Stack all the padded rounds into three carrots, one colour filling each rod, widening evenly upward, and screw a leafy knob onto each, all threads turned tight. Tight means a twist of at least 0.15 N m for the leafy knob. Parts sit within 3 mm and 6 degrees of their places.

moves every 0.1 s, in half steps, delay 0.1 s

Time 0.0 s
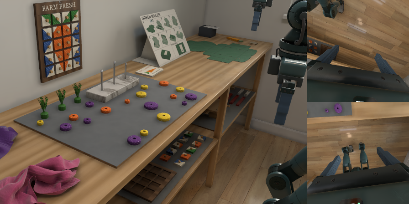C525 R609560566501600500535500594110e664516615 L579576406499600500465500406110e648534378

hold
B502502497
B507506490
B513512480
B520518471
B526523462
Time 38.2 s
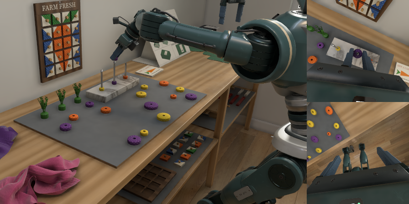C525 R587560586501600500573500568110e659516605 L464603571445581518531501595026e506549488

L500530500
L500540500
L500556500
L500568500e502522506
L500576500
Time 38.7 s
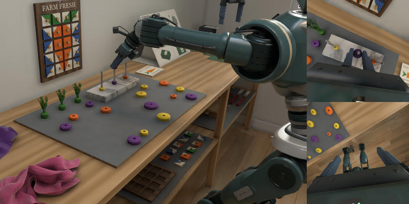C525 R587560586501600500573500568110e659516605 L464614571445582517531501595026e506554489

L500570500
L500550498
L500526500
hold
L500502500
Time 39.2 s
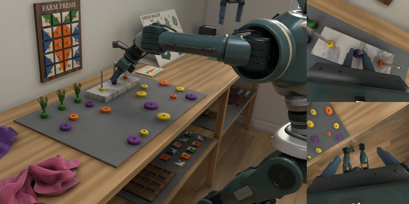C525 R587560586501600500573500568110e659516605 L464627571445581518531501595026e507560491

hold
hold
L500500500500500500514
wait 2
L500500500
L508492497500502500500
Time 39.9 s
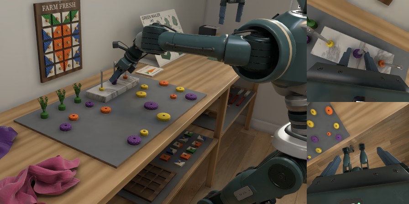C525 R587560586501600500573500568110e659516605 L464627571445581518531501595040e507560491

L524476496500504498500
L552472492498506496500
L583482486498512494500
L603496483497516492500
L607502480495516492500
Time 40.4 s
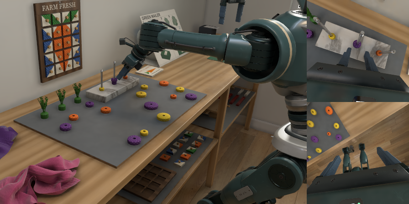C525 R587560586501600500573500568110e659516605 L475623570448583520537501593040e506557486

L609506482495516492500
L611508482495518492500e500490498
L611512482495518492500
L609514482495516492500
L609520482495516492500
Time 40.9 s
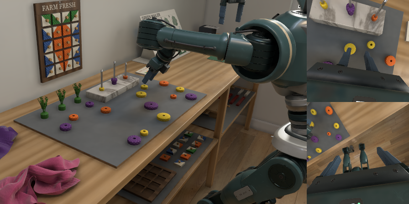C525 R587560586501600500573500568110e659516605 L504624565457587525551501586040e505555483

L607524482493516492500
L591528484493514492500
L563528490498510494500
L534522494498506496500
L514512497
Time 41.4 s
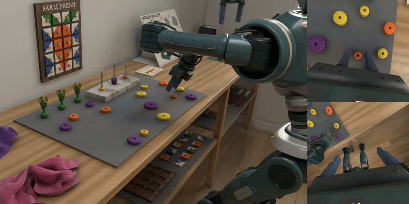C525 R587560586501600500573500568110e659516605 L529630561465590526561501579040e506559488

L502504500500500500500
hold
L500500500
L500508500
L500524500e502504506
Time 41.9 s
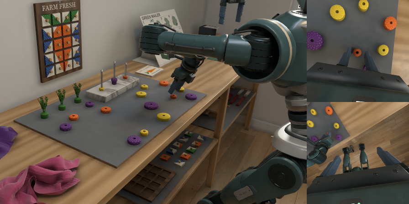C525 R587560586501600500573500568110e659516605 L531632560466590526562501578040e507560489

L498534500e505508510
L498528502e502514504
L500518500
hold
hold
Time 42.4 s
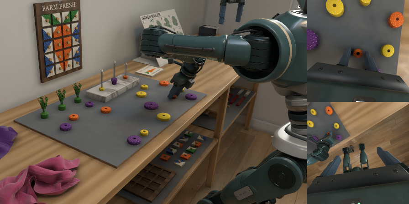C525 R587560586501600500573500568110e659516605 L531638561466590526562501578040e507562490

L500500500500500500460
hold
hold
hold
L498496502
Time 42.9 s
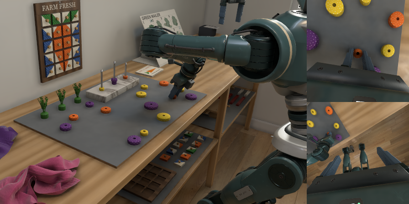C525 R587560586501600500573500568110e659516605 L531638560466590526562501578027e507562490

L490478507
L475456514
L448446528
L425444541
L415446550
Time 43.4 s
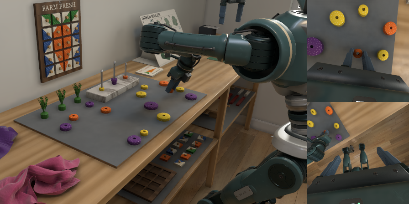C525 R587560586501600500573500568110e659516605 L525631564466590526562501578026e506558489

L413448550e502470504
L411450550
L411452550
L411456550
L409456551
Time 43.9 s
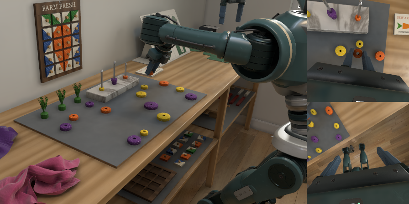C525 R587560586501600500573500568110e659516605 L501617577466591526562501578026e507552490

L407458553
L411466550
L429482539
L452498525
L475504514
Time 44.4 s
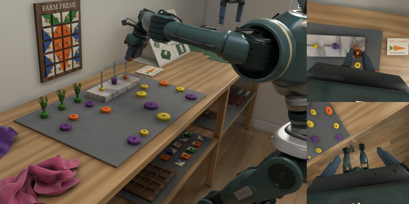C525 R587560586501600500573500568110e659516605 L479608590467591526562501578026e513553502

hold
hold
hold
hold
L500508500
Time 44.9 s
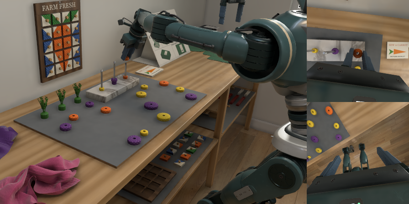C525 R587560586501600500573500568110e659516605 L475608591466590526562501578026e515554505

L500516500
L500520500
L500518500
L500522500
L500528500
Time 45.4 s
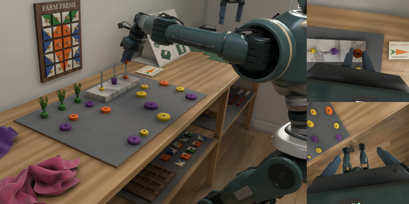C525 R587560586501600500573500568110e659516605 L475612591466591526562501578026e515555505

L500538500
L500546500
L500550500
L500548500
L500534500
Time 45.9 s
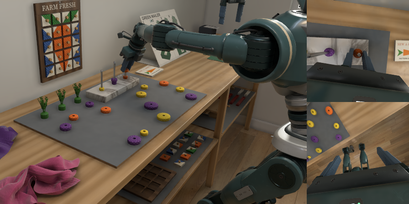C525 R587560586501600500573500568110e659516605 L475624591466591526562501578026e516561506

L500520500
L500508500
hold
hold
hold
L500500500500500500514
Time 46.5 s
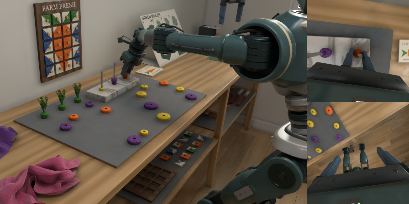C525 R587560586501600500573500568110e659516605 L475627591466590526562501578026e516564507

hold
hold
hold
L500486500
L500460500
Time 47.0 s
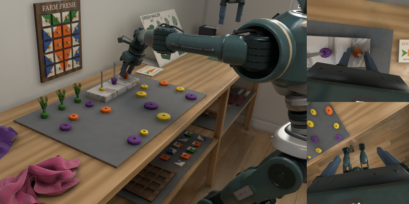C525 R587560586501600500573500568110e659516605 L475627591466590526562501578040e516564507

L503434488500494500500
L508420467500484498500
L514430441500474498500
L520458414498468500500
L523482396498464500500e464466416
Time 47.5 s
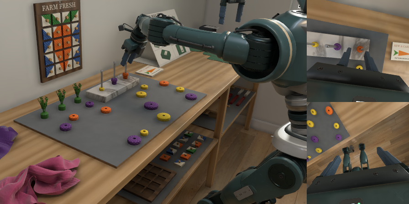C525 R587560586501600500573500568110e659516605 L477612585464591522553500585040e511554499

L524498390500462498500e470472418
L524506388500462498500e476482419
L526510388498462498500e481496423
L524512390498462498500e485502425
L526518390498462498500e489502429
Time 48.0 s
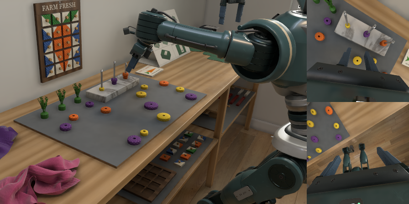C525 R587560586501600500573500568110e659516605 L484610556458590509522500598040e503548477

L526522390498462500500
L526522388498460500500
L524524390498462498500
L524526392498462498500
L524528392498462498500
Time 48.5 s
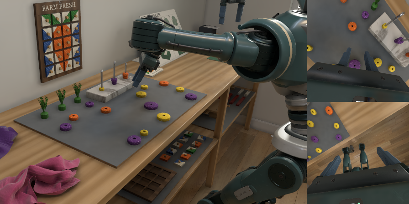C525 R587560586501600500573500568110e659516605 L491615527458591494487500599040e502550457

L524530392498462498500
L524530392498462500500e515512427
L525532394500462500500e521512424
L525534396500462498500e525516424
L525538396498462498500
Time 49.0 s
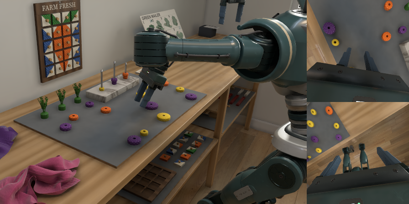C525 R587560586501600500573500568110e659516605 L497622498463591480454500589040e505554437

L520538412498468500500
L514534439498478500500
L508524467500490500500
L503512486500496500500
hold
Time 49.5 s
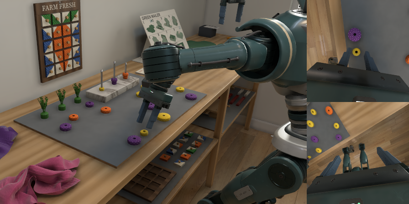C525 R587560586501600500573500568110e659516605 L502631478469591471434501575040e512558423

hold
hold
L500516502
L500532502500502500500
L500532502
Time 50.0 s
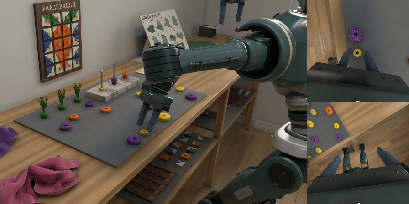C525 R587560586501600500573500568110e659516605 L502634478469591471433501574040e511558423

L500524502
L500512500500500502500
hold
hold
L500500500500500500460
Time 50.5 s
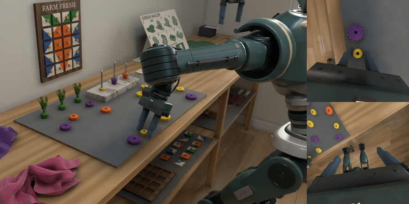C525 R587560586501600500573500568110e659516605 L502638478468590471434500575040e510559425

hold
hold
hold
hold
hold
L500496502
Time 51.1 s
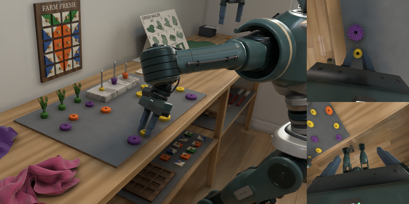C525 R587560586501600500573500568110e659516605 L502638478468590471434500575027e510559425

L495474508500504500500
L487452519500510500500
L471440542500518500500
Re502500500 L457440567500526500500e481478537
L446446582500530500500
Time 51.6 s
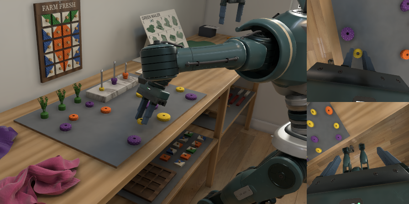C525 R587560586501600500573500568110e659516605 L498628484466590475441501581027e510558426

L442452588500530500500
L442456590500530500500
L442458590500530502500
L442462588502530502500e486478559
L442466590502532500500
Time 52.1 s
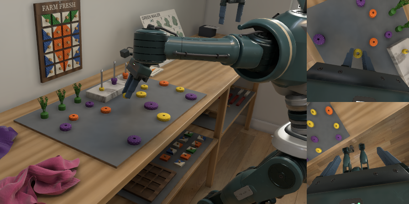C525 R587560586501600500573500568110e659516605 L482616508460590484466501594026e504552441

L440466590500532500500
L440468592500532502500
L440470592502530502500
L440472590502530500500
L440476592500532500500e504492578
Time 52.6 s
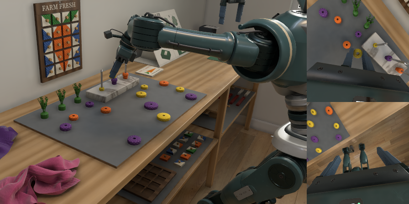C525 R587560586501600500573500568110e659516605 L466607533458591497494501600026e502548459

L442482588500530502500e507494578
L453492571502522502500
L467504548502514502500
L484508523
hold
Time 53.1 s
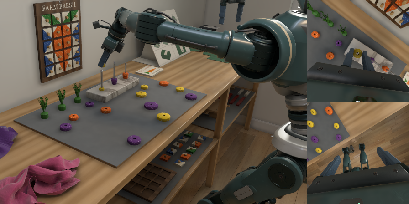C525 R587560586501600500573500568110e659516605 L454604551458591506515501599026e504548477

hold
hold
L500508498
L500516498
L500520498
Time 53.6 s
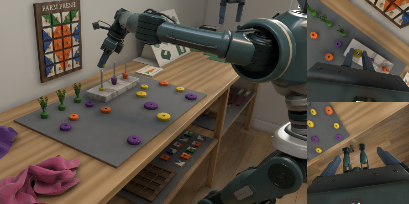C525 R587560586501600500573500568110e659516605 L454605551458590506515501599026e504549478

L500518500
L500526500
L500534500
L500548500
L500558500
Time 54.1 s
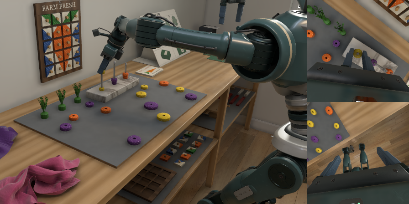C525 R587560586501600500573500568110e659516605 L454613551458590506514501599026e503552479

L500562500
L500558500
L500542500
L500522500
L500508500
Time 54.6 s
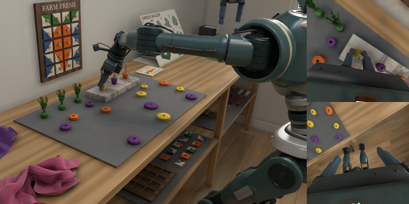C525 R587560586501600500573500568110e659516605 L454627551458590506515501599026e504559480

hold
hold
L500502500500500500514
hold
L500500500
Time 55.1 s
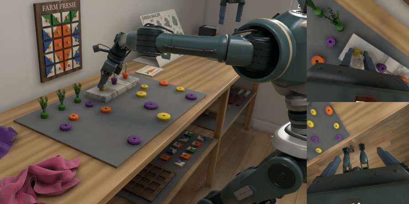C525 R587560586501600500573500568110e659516605 L454627551458590506515501599037e504559480

hold
L500484500500500500508
L500456500
L500426500
L500402500
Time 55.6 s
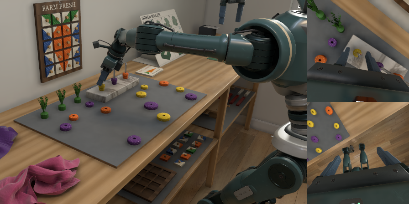C525 R587560586501600500573500568110e659516605 L454621551458590506515501599048e504557480

L493410480500504500500
L482444445500510498500e492468440
L472484416500514498500
L469514404500516500500
L467536402500518500500
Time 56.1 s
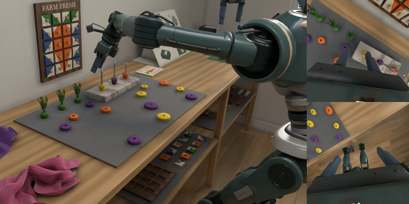C525 R587560586501600500573500568110e659516605 L450606538459591509522500597048e502549467

L467546402500518500500
L469548406500518500500
L471552406500518500500
L472556410500516500500
L472562414500516500500
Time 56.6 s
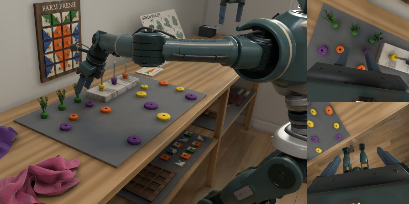C525 R587560586501600500573500568110e659516605 L442619512461591516539500592048e503555444

L475560428500514500500
L482550449500510500500
L492532474500506500500
L497514492
L500504498
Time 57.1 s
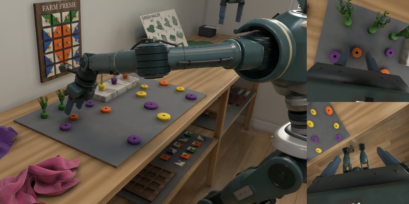C525 R587560586501600500573500568110e659516605 L437632498463591520547500588048e506559435

hold
hold
L500516500498500500500
L500532502
L500534502
L500522500
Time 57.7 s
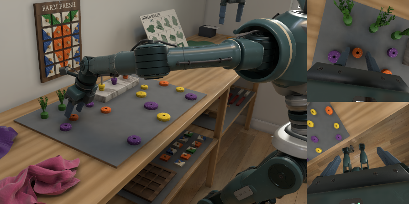C525 R587560586501600500573500568110e659516605 L437635498463591519547501588048e506561436

L502512498
hold
L500500500
L498500500500500500460
L500500500500500500460
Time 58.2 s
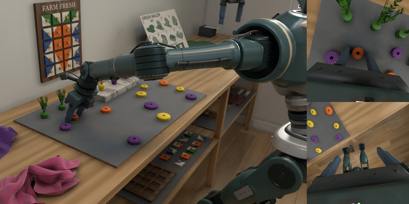C525 R587560586501600500573500568110e659516605 L437639498463591519547501588048e506561437

L500500500500500500460
L500500500500500500462
Le496492506
hold
L500494500
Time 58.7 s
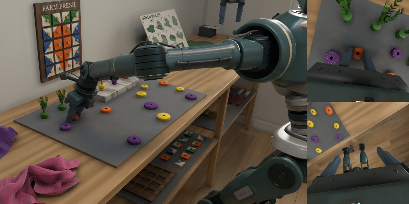C525 R587560586501600500573500568110e659516605 L437639498463591519548501588033e505561437

L500472500
L500444504
L510422521
L519414543
L527422566
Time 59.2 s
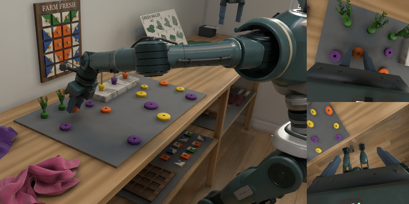C525 R587560586501600500573500568110e659516605 L438628500463591519547501588033e506558435

L534436582
L539448592
L539454595
L539460595e489476567
L541466597
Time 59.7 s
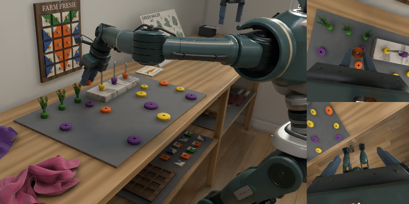C525 R587560586501600500573500568110e659516605 L447611522463591519547501588033e503553446

L541470597
L541472599
L541476599
L543480601
L543484601
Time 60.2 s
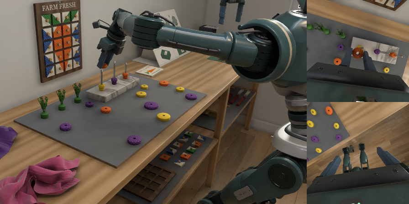C525 R587560586501600500573500568110e659516605 L458603548463591519547501588033e502548467

L543488601
L543494601
L543502603
L541514601
L539526595
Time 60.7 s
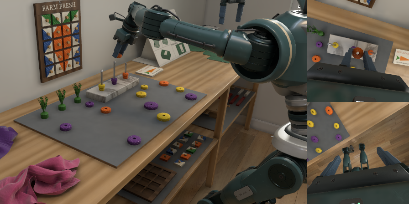C525 R587560586501600500573500568110e659516605 L469600576463591519547501588033e509548493

L527534564
L514536533
L503524512
hold
hold
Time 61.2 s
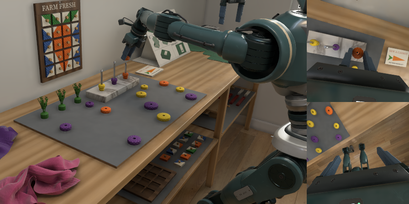C525 R587560586501600500573500568110e659516605 L475608591462591519547501588033e518553509

hold
L500508498
L502516500
L502518500
L500518500
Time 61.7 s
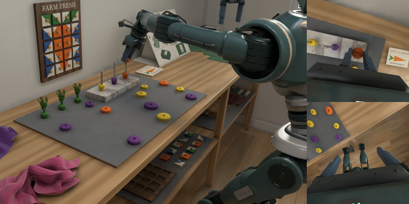C525 R587560586501600500573500568110e659516605 L476610591462591519547501588033e518554509

L498526500
L500536500
L500546500
L500552500
L500540500
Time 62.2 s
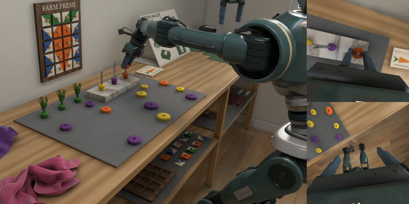C525 R587560586501600500573500568110e659516605 L475619591462591519547501588033e518558509

L500522500
L500508500
hold
hold
L500500500500500500513
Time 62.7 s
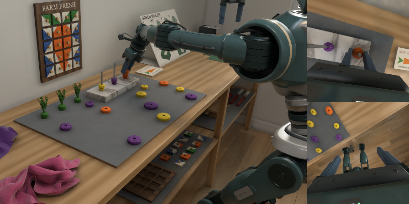C525 R587560586501600500573500568110e659516605 L475623591462590519547501588033e519562510

hold
hold
hold
L502496500
L512484495
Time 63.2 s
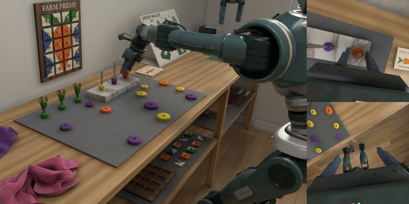C525 R587560586501600500573500568110e659516605 L476624591462591519547501588046e519562510

L525474490
L551488480e476472470
L574512471500500500503
L582534468
L574544471
